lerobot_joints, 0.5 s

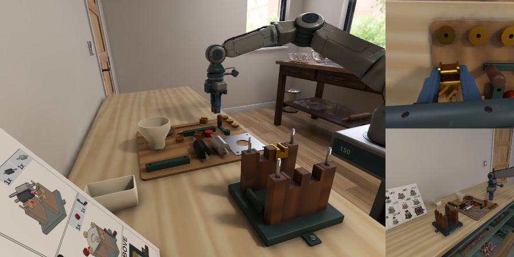R joints -100 -60 -113 80 -56 75 -15, 488 -423 66, 1 0 -100, -8 100 0, 26. Torso joints 491. Base. Camera 824 374 342, -25 -89 -39, -95 30 -6
{"j1.pos": -100.2, "j2.pos": -60.5, "j3.pos": -113.1, "j4.pos": 79.6, "j5.pos": -55.9, "j6.pos": 75.3, "j7.pos": -15.0, "grip.pos": 24, "t1.pos": 490.7, "forward.pos": 0.0, "left.pos": 0.0, "turn_left.pos": 0.0}

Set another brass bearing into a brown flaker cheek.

{"j1.pos": -102.3, "j2.pos": -49.9, "j3.pos": -108.2, "j4.pos": 94.6, "j5.pos": -53.2, "j6.pos": 71.1, "j7.pos": 2.4, "grip.pos": 14, "t1.pos": 490.7, "forward.pos": 0.0, "left.pos": 0.0, "turn_left.pos": 0.0}
